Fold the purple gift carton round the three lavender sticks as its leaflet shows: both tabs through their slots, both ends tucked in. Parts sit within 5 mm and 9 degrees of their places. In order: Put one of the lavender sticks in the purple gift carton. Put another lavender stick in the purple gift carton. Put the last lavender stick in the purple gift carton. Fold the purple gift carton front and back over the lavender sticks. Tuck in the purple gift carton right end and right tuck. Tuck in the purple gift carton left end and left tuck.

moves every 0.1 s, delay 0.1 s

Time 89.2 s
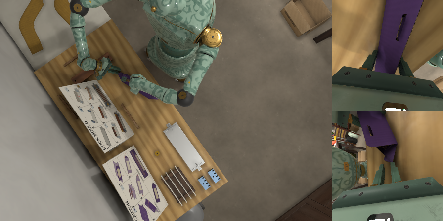C586 R426877335575566493443559442017e387804402 L458881309498600501552500585055e522798286

R504494496 L501501501
R504494495502499502500
R504497495506497504500
R503500497509495507500
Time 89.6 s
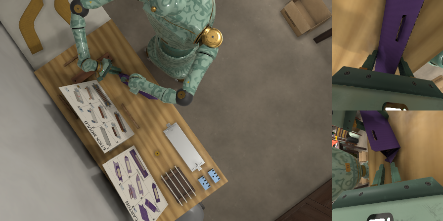C586 R427875334575566495444559443017e388804401 L458881309499600501552500585055e521799286

R503501499511494509500
R502500499512495509500
R502500500512495508500
R501500500508496505500
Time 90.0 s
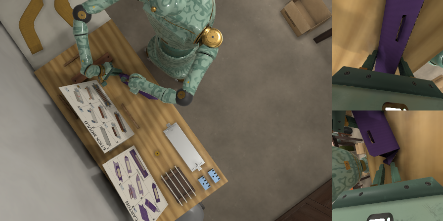C586 R428876333566574512441561448017e393800391 L458881309500600501552500585055e521799286

hold
hold
hold
hold
